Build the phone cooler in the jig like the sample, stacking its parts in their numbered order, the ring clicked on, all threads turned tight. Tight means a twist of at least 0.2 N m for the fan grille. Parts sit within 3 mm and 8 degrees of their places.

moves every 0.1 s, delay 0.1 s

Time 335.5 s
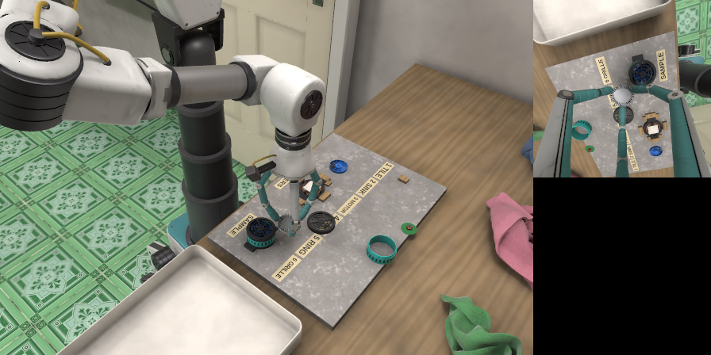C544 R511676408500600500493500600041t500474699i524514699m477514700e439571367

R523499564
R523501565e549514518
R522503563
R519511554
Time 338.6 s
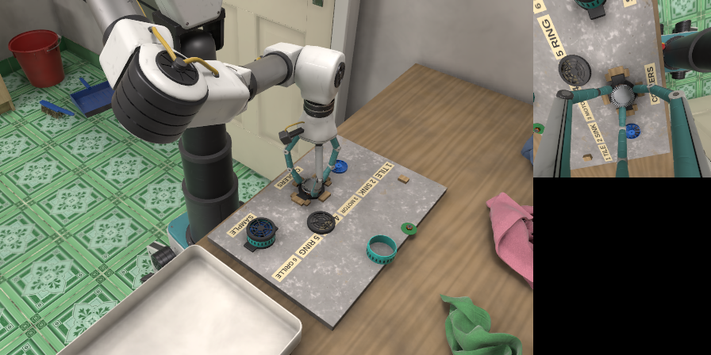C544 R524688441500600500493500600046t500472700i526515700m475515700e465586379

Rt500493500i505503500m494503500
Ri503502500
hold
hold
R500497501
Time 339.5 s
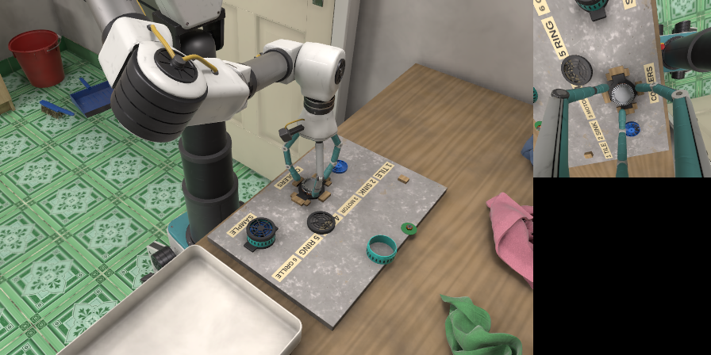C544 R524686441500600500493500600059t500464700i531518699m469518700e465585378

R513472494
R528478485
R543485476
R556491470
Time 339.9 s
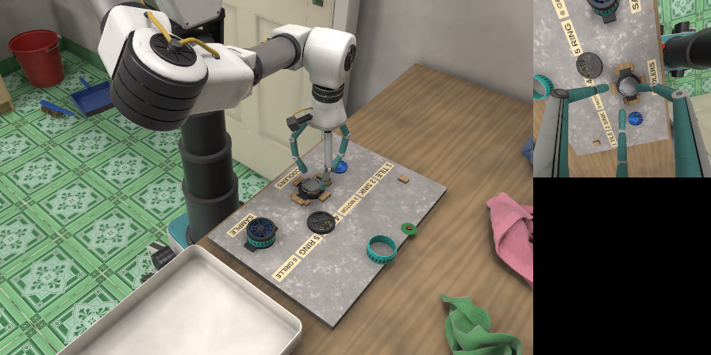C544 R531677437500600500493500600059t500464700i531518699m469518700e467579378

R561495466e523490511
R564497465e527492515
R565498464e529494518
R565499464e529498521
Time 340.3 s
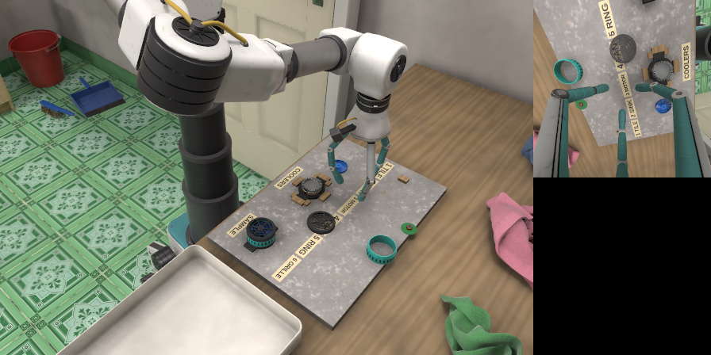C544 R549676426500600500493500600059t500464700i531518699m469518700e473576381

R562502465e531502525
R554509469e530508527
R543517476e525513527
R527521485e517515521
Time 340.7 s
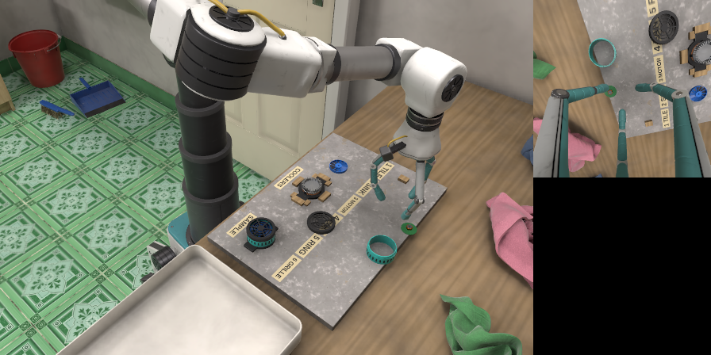C544 R570679414499600500493499600059t500464700i531518699m469518700e486577391

R514520492e510513514
R505514497
R501507500
hold
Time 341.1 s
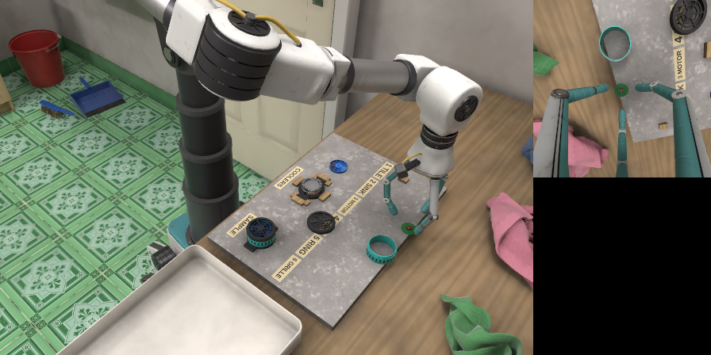C544 R573684412500600500493500600059t500464700i531518699m469518700e488580394

hold
hold
Rt500501500m501499500
R500501501t500506500i495497500m506496500
R500503501t500512500i490494500m511494500
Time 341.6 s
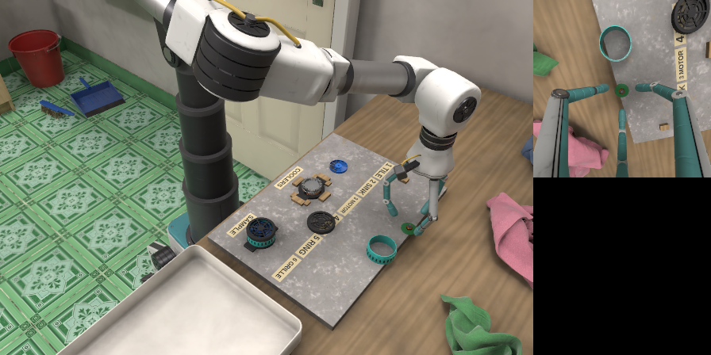C544 R573685412500600500493500600055t500466700i530517700m471517700e488581394

R500504501t500512500i490494500m511494500
R500504501t500512500i490494500m511494500
R500504501t500501499i498499499m502498499
R499505501t500506498i492495498m508495497
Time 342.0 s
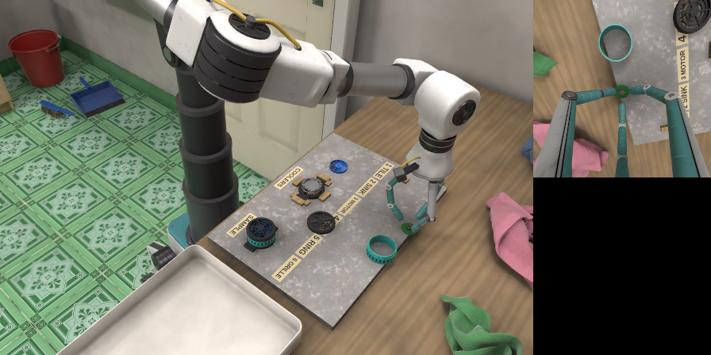C544 R573686411500600500493500600027t500480699i518510699m484510700e488582395

R499505502t500502500i498499500m503498500
R500505502i498499501
R500504501t500502501i498499501m500500501
R500504501t500504499i494497498m505497498
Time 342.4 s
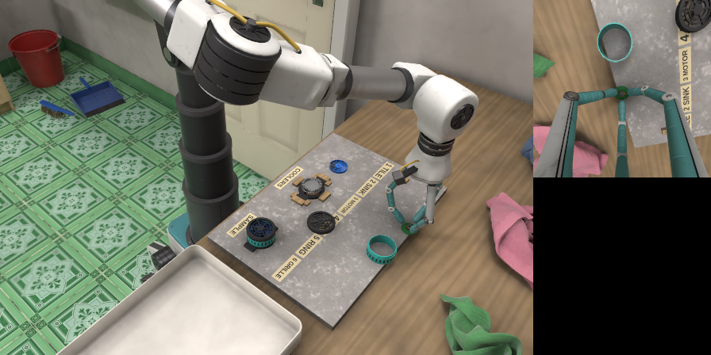C544 R573688412500600500493500600021t500483699i515509699m487508699e488583395

R500505501t500510497i486492495m514492495
R500505501t500501500i498499500m502499500
Rt500505499i495497499m505497499
Rt500495502i508505504m492505503
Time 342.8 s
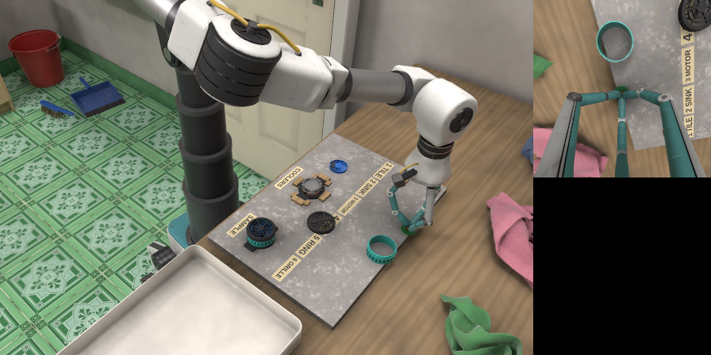C544 R573690411500600500493500600004t500489698i506503696m493503697e489584396

Ri509505504m494504502
Rt500495502i511506505
Ri511506505
Ri512507505
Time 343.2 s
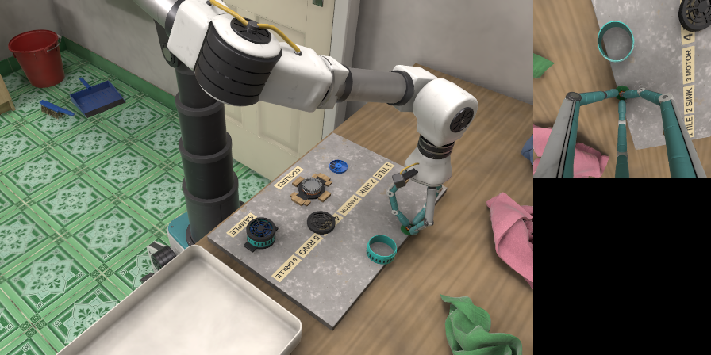C544 R574689411500600500493500600015t500485700i510506698m488507699e489584396

Rt500501500i502501501
Rt500506500i493496499m504497500
R499501502
R500502502t500502500i492496499m504497500
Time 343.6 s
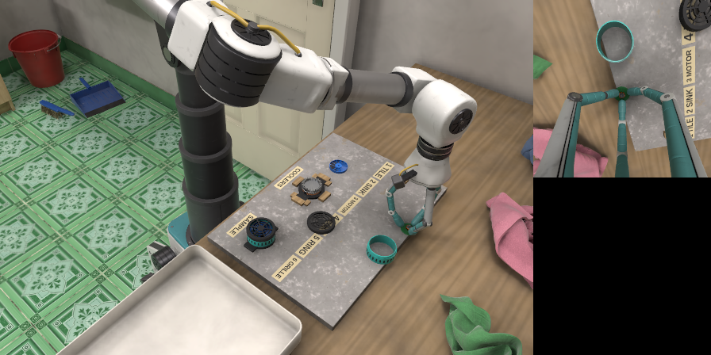C544 R573690411500600500493500600014t500488700i514509701m490505700e489584396

Rt500502499i496497498m501500500
Rt500505498i492495497m505498498
hold
hold
Rm504498499
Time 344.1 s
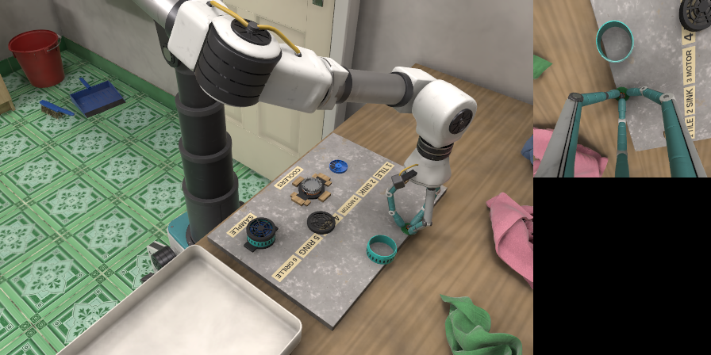C544 R573690411500600500493500600013t500488700i514508701m491505699e489584396

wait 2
R500494501
R499486502
R495473504
R488463508
R473464516
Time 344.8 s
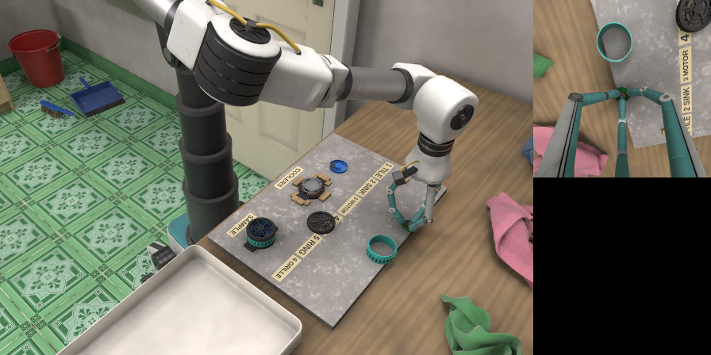C544 R573687412500600500493500600013t500488700i514509701m491505700e488583394

R458471525e473483471
R446482532e469487471
R440490536e470493475
R437496538e470498478
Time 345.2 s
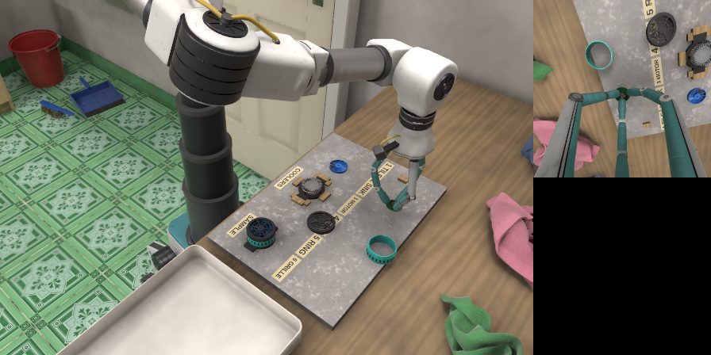C544 R560677420501600499493501600013t500488700i514509701m491505700e478576384

R437498539e472502482
R437500539e474505485
R438501538e475507487
R444507534e479511491
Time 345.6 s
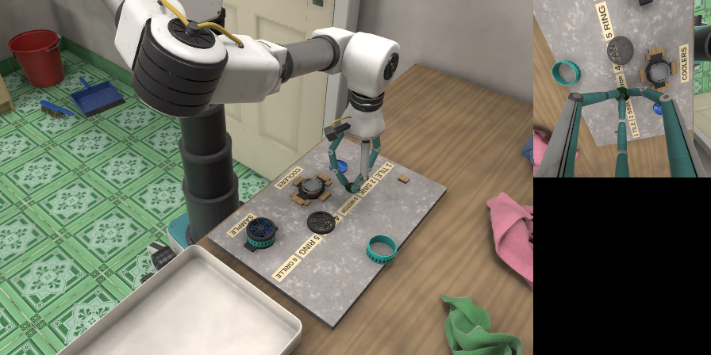C544 R539677432501600499493501600013t500488700i514509701m491505700e469577378

R453513529
R469518520
R483519512
R494514505
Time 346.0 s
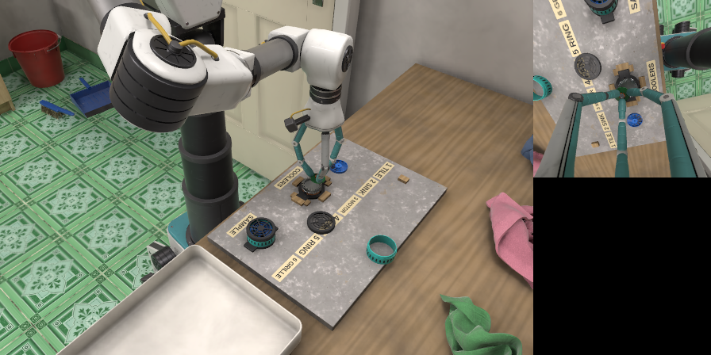C544 R526680440501600500493501600013t500488700i514509701m491505700e465581377

hold
R500502502
hold
hold
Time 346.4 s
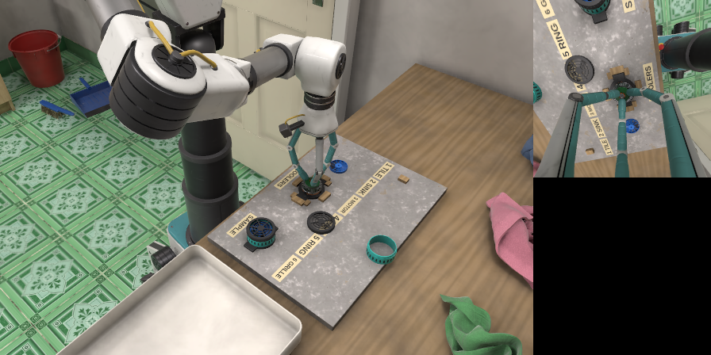C544 R524684441500600500493500600013t500488700i514509701m491505700e465583378

R500500501
R500501501
R500503501
R501505502
R501506502
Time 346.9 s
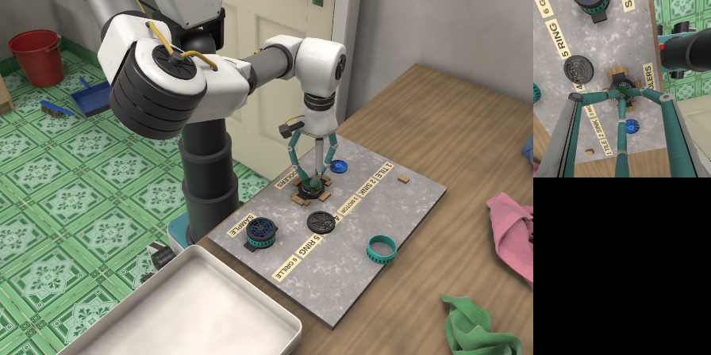C544 R524684441500600500493500600013t500488700i514509701m491505700e465584378

R500507502
R500507501i493494497
R499507501
hold
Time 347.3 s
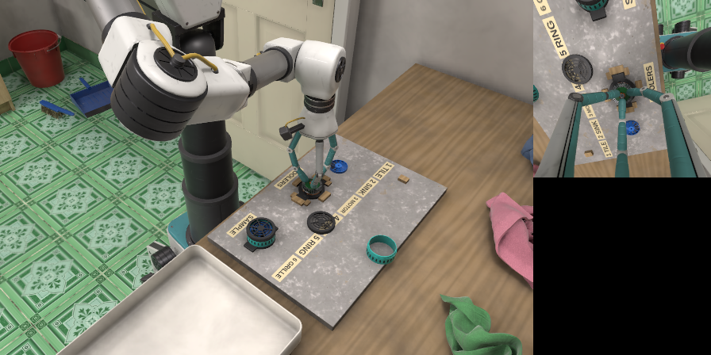C544 R525686441500600500493500600013t500489699i514509701m491505699e465585378

hold
R498499501i492495498
R498493501t500503499i493496498m502498499
R498492501t500500499i496497499m499500500
Rt500498500i498498499m497502500
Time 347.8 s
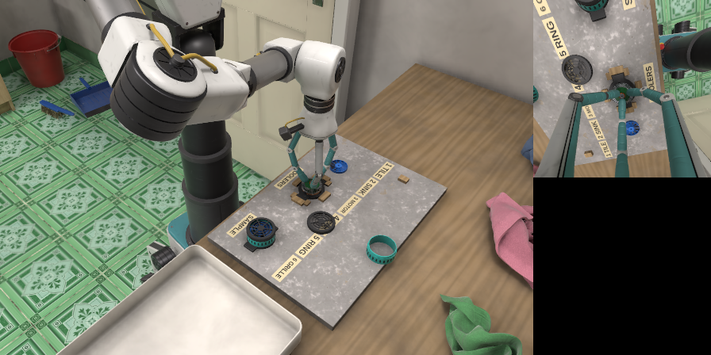C544 R524686441500600500493500600013t500488699i514509701m491505699e464585378

R499496502t500497500m497502500
hold
hold
hold
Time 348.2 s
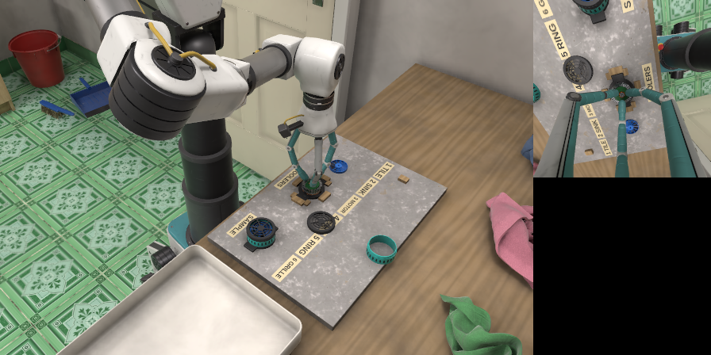C544 R524684441500600500493500600016t500485699i512507700m487507699e464584378

Rt500504500i495497500m504498500
hold
Rt500504500m504498500
Rt500503499i495497498m505497498
Rt500511496i485492493m514491494
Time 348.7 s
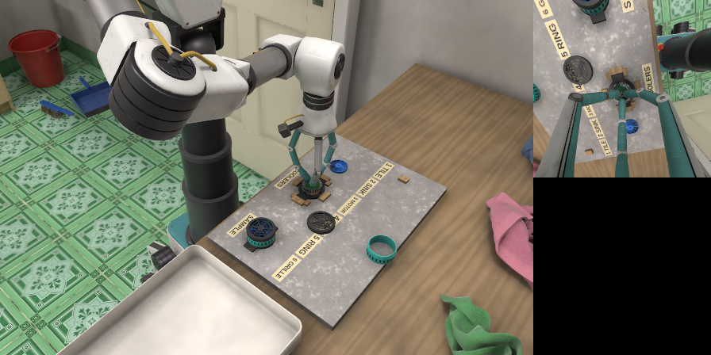C544 R524684441500600500493500600006t500490699i507504700m492505699e464584378

Rt500501500i498499499m502499499
R500500501t500506498i492495496m509496497
R500503501t500501500i498499499m502500499
R500505501t500499501i503502501m498502501
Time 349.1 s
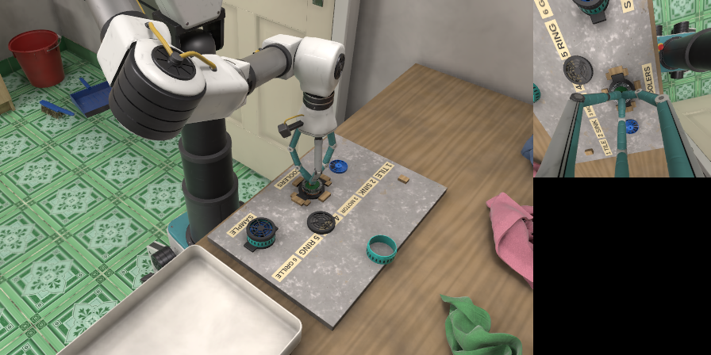C544 R524684441500600500493500600000t500493698i505502698m495502698e464584378

R500507501m497502502
R500507501t500499501
R500509501i501501501m496502502
R499510501m495503503
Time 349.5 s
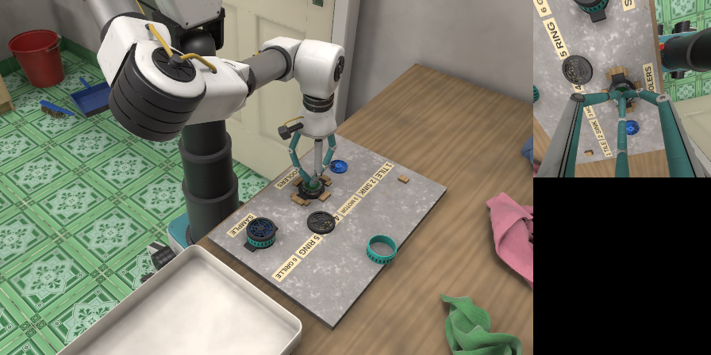C544 R524685441501600500493500600002t500491699i507504699m496502697e464585378

R499511501
R499512501m494504504
R498514501
R501500501500500500500m493505505
